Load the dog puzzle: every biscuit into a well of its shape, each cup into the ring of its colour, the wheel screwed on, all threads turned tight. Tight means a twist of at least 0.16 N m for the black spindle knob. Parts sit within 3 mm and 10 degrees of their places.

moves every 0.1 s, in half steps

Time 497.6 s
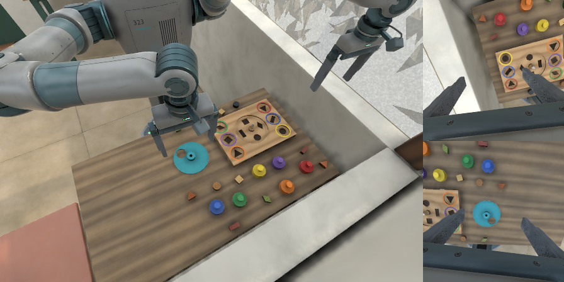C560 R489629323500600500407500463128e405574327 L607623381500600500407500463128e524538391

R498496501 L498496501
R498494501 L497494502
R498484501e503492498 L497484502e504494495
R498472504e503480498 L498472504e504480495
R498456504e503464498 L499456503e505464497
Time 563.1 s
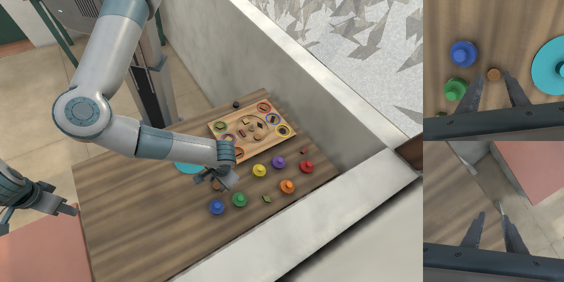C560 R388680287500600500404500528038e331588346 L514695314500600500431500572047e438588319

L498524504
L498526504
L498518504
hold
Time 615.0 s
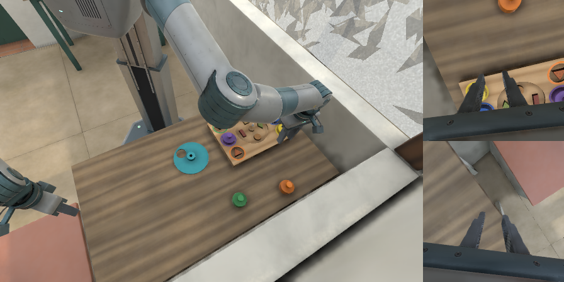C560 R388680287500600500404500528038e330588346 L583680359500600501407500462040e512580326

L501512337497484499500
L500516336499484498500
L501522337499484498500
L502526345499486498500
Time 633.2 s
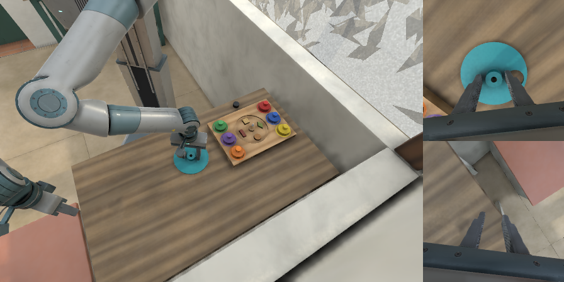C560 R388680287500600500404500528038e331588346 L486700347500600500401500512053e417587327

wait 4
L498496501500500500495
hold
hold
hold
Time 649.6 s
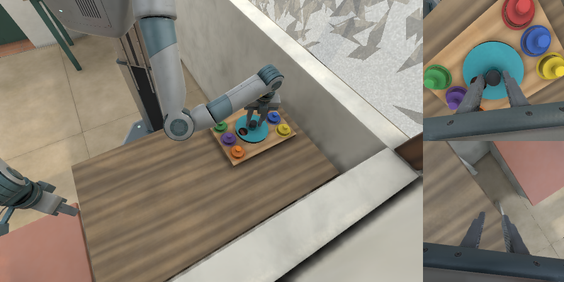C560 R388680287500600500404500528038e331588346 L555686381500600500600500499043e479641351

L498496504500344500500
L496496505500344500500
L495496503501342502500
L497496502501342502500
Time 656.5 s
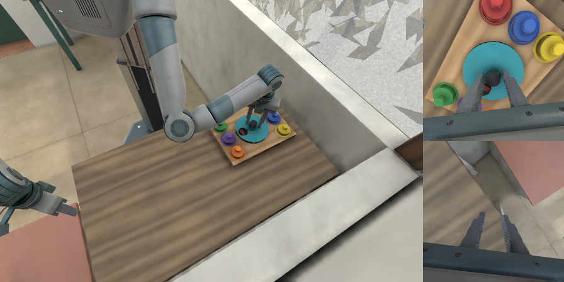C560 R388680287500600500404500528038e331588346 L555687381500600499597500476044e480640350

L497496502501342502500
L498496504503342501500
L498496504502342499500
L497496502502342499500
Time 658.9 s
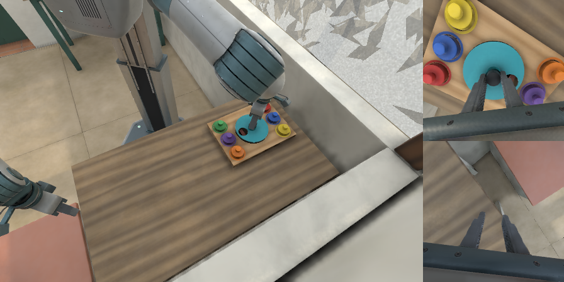C560 R388680287500600500404500528038e330588346 L554687381500600500460500408031e520562329

L499496503500506500500
L499496503500544500500
L499496503500592500493
L499496503500632500504
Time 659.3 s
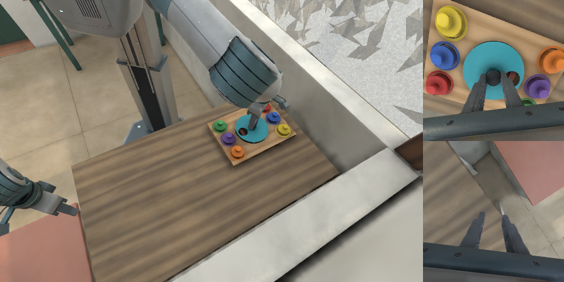C560 R388680287500600500404500528038e330588346 L554687382500600500444500417031e518565328

L499496503500652500500
L499496503500658500500
L498498501500660500500
L498498501500660500500
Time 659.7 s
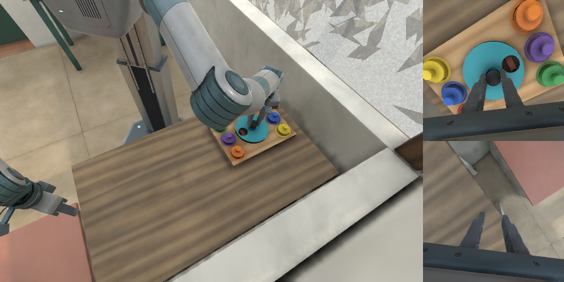C560 R388680287500600500404500528038e330588346 L554687382500600500400500498031e509578324

L498498501500660500500e438586494
L498498501500660500500
L497498502500660500500
L497498502500660500500
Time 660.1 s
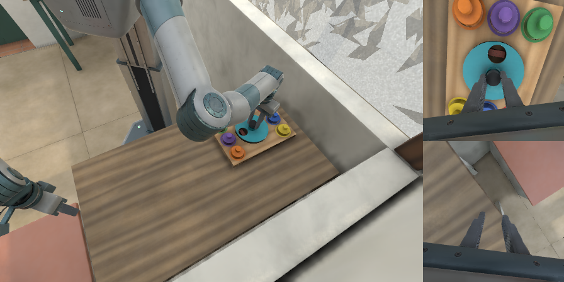C560 R388680287500600500404500528038e330588346 L555687381500600500435500576031e500592324

L497498502500660500500
L498498504500660500500
L498498504500662500500
L498498504502662499500
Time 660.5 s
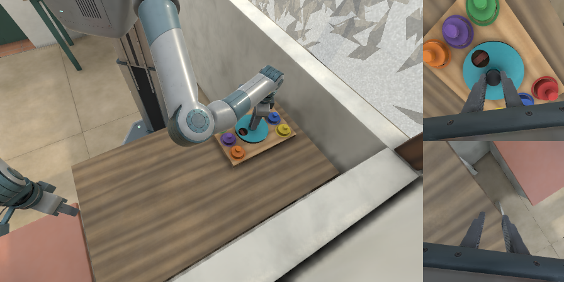C560 R388680287500600500404500528038e330588346 L555687381500600500507500600031e492607327

L498498504502660499500
L498498504500660500500
L498498504500660500500
L498498504500660500500
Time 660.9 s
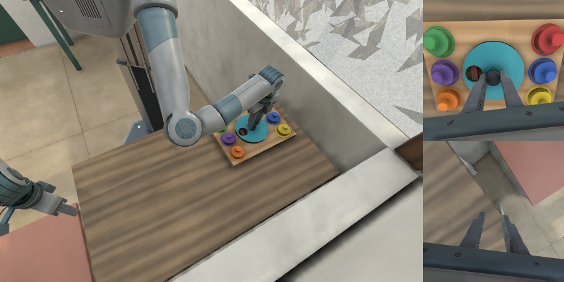C560 R388680287500600500404500528038e330588346 L555687381500600500587500549031e484623335

L498498504500660500500
L498498504500660500500
L499498506500660500500
L499498506500660500500
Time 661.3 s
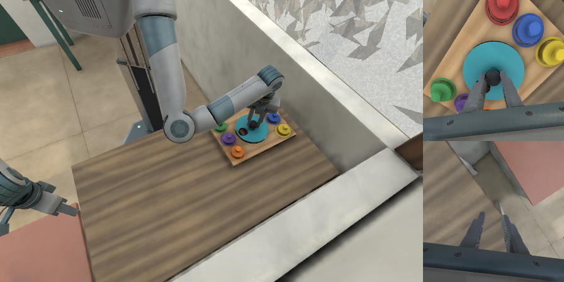C560 R388680287500600500404500528038e330588346 L554687381500600500593500464031e480638348

L499498506500656500500e487580598
L499498506500616500500
L499498506500568500500
hold
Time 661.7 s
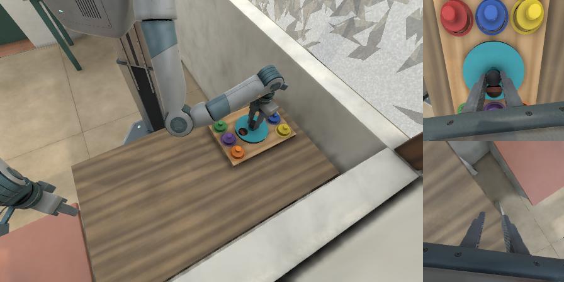C560 R388680287500600500404500528038e330588346 L554687381499600500556500417031e478649361

hold
hold
hold
L501498504499498498512
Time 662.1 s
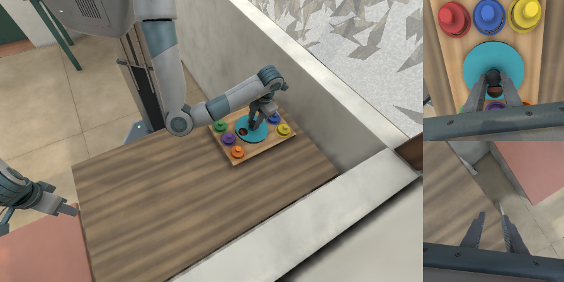C560 R388680287500600500404500528038e331588346 L554687381499600500554500416032e478649362

hold
hold
hold
L498494501500478500500
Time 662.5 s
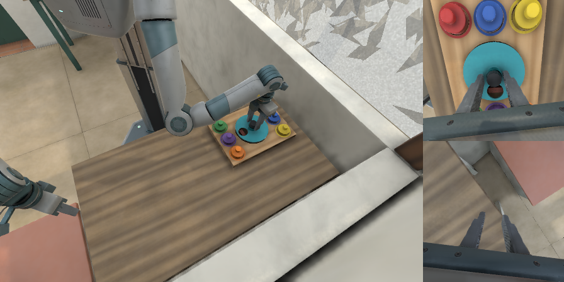C560 R388680287500600500404500528038e331588346 L554687382500600500554500416043e478649362

L498496501500432500500
L498496501500386500500
L498496501500356500500
L499496503500344500500
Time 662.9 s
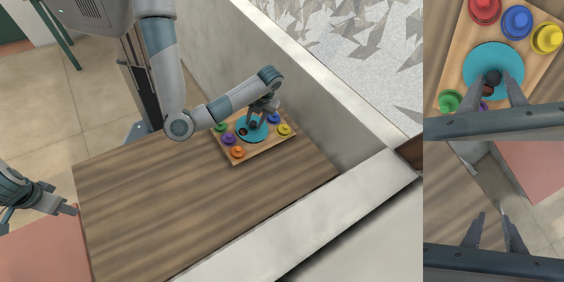C560 R388680287500600500404500528038e331588346 L554687381500600499587500451043e479642352

L498496504501342502500
L498496504501340502500
L498496504503340501500
L497496502502340499500
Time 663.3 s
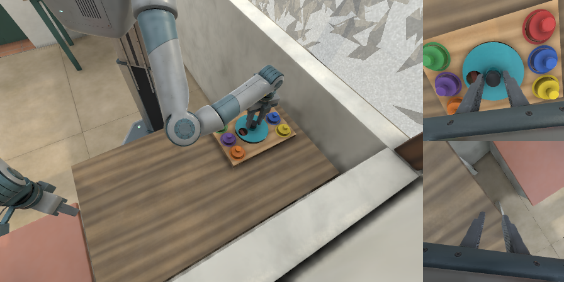C560 R388680287500600500404500528038e330588346 L555687382500600499593501536043e484626338

L497496502502340499500
L497496502500340500500
L499496503500340500500
L499496503500340500500
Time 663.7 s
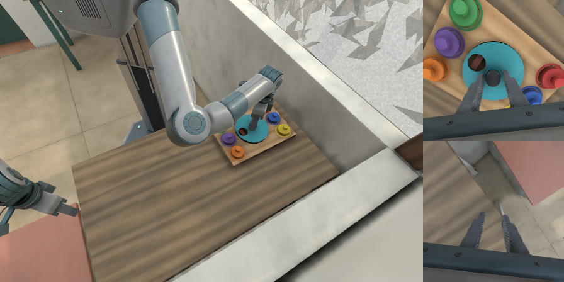C560 R388680287500600500404500528038e330588346 L555687382500600500520500598043e490610329

L498496501501340502500
L497496502501340502500
L497496502500340500500
L498496504502340499500
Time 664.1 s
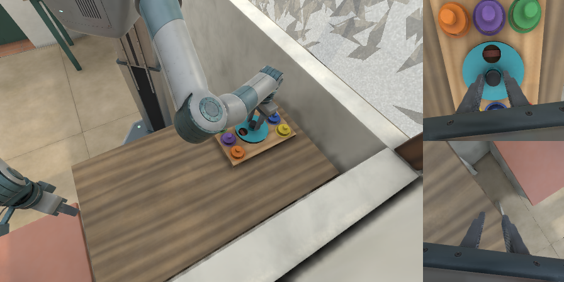C560 R388680287500600500404500528038e330588346 L554687381500600500437500578043e498595324

L499496503500340500500
L498496501500340500500
L498496501500340500500
L497496502500340500500e560408510
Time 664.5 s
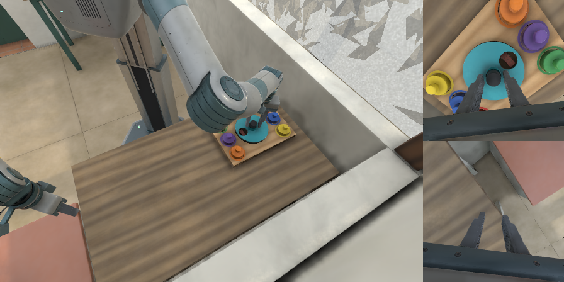C560 R388680287500600500404500528038e330588346 L554687381500600500400500501043e507581324

L498496504500340500500
L498496504500338500500
L499496503500338500500
L498496501498340501500
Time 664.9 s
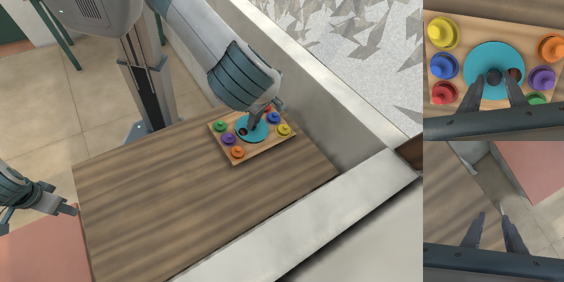C560 R388680287500600500404500528038e330588346 L554687382501600500437500423043e517566327

L498496501498340501500
L498496501500362500493
L497496502500408500500
hold
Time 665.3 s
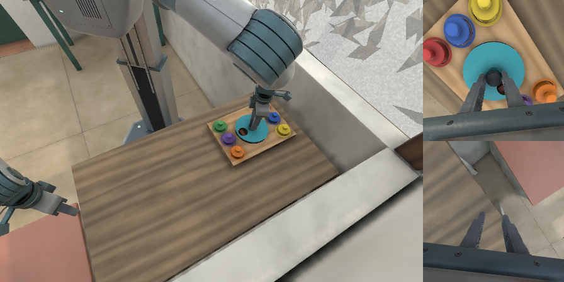C560 R388680287500600500404500528038e330588346 L555687382500600500501500400036e526556333

hold
L498496501500496500490
hold
hold
hold
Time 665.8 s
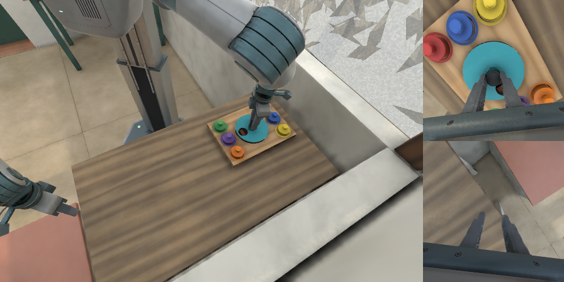C560 R388680287500600500404500528038e330588346 L554687381500600500504500400031e527555334

L499496503500522500494
L499496503500568500500
L499496503500614500500
L499496503500644500500
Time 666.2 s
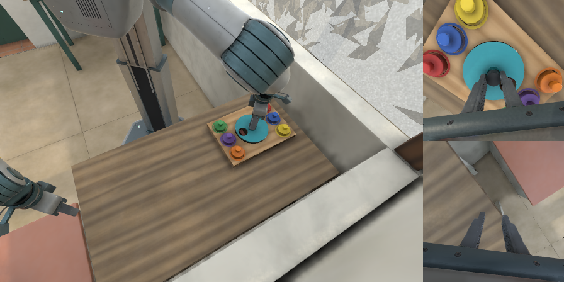C560 R388680287500600500404500528038e330588346 L554687381500600500477500403031e524559331

L499496503500656500500
L499496503500660500500
L499498503500660500500
L499498503500660500500
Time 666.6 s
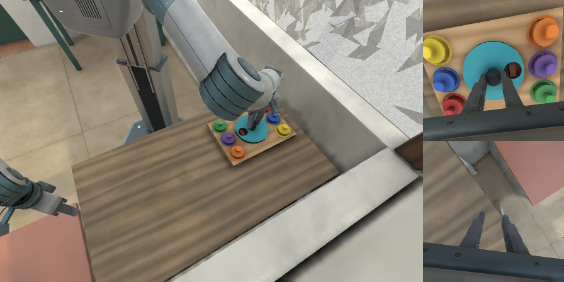C560 R388680287500600500404500528038e330588346 L554687381500600500407500464031e513571325

L499498503500660500500
L498498504500662500500
L498498504500662500500
L498498504502662499500
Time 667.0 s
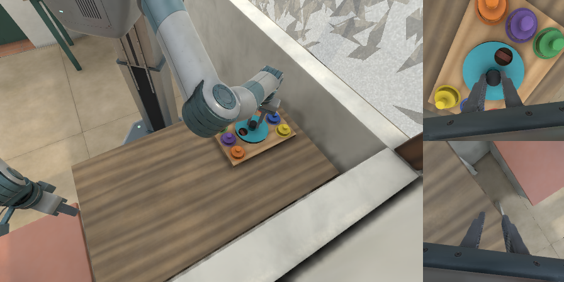C560 R388680287500600500404500528038e330588346 L555687381500600500413500550031e504586324

L498498504502660499500e440588507
L498498504502660499500
L498498504500660500500
L498498504500662500500
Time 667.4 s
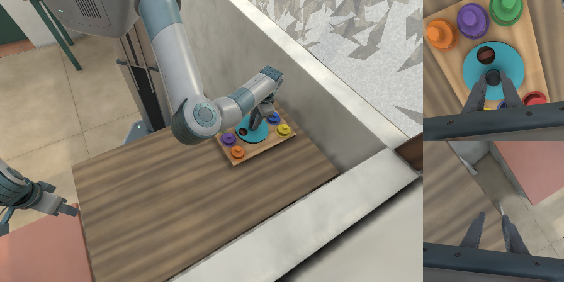C560 R388680287500600500404500528038e330588346 L555687381500600500484500599031e495600325

L498498504500662500500
L498498504502662499500
L498498504502660499500
L498498504500660500500
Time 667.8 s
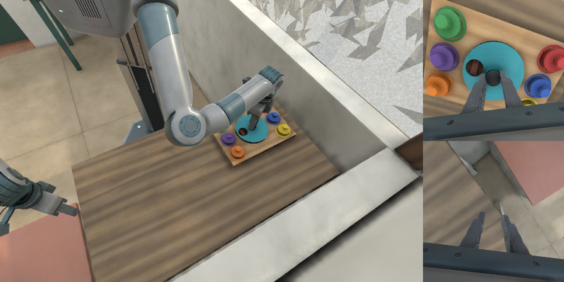C560 R388680287500600500404500528038e330588346 L555687381500600500566500575031e487616331

L498498504500660500500
L498498504500660500500
L498498504500660500500
L499498506500660500500
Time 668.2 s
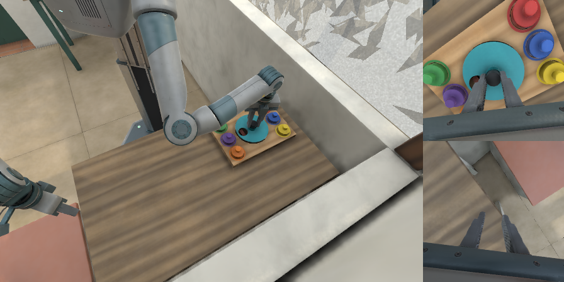C560 R388680287500600500404500528038e330588346 L554687381500600500600500496031e481632342

L499498506500662500500
L499498506500662500500
L499498506500640500500
L499498506502592499500
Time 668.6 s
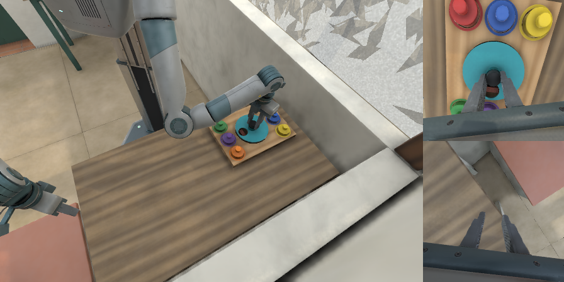C560 R388680287500600500404500528038e330588346 L554687381500600500564500423031e478646358

hold
hold
hold
hold
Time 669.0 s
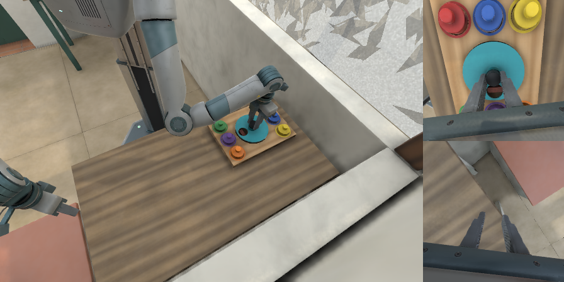C560 R388680287500600500404500528038e331588346 L554687381500600500554500416031e478649362

L498498504500500500513
hold
L499496503
hold
L501496502500494500500
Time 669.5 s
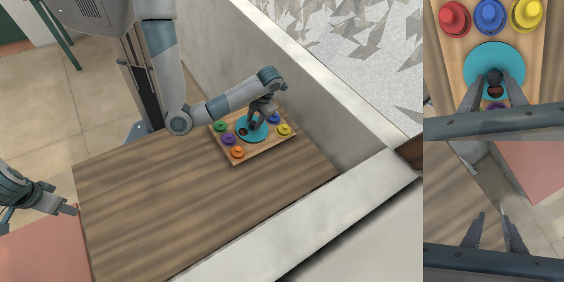C560 R388680287500600500404500528038e331588346 L554688382500600500554500416044e478649362

L501496502499454498500
L499496503499406498500
L498496501499368498500
L498496501500350500500
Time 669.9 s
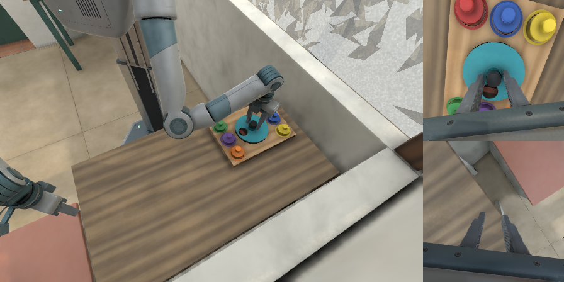C560 R388680287500600500404500528038e331588346 L554688382500600499582499442044e478644354

L498496501501342502500
L498496504501340502500
L498496504501340502500
L498496504502340499500
